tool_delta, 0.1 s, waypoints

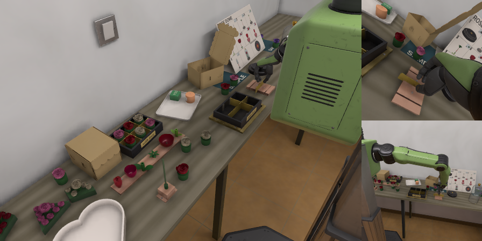R 365 671 1110, 0 100 1, -79 0 62, 13, tips 15 33 124, 24 61 126, 6 61 125, -10 40 66. Base. Camera 723, -2 63 77, 100 4 0

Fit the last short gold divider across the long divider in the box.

R500501511501500500501t500501500i500500500m500501500r500500499 B500500501
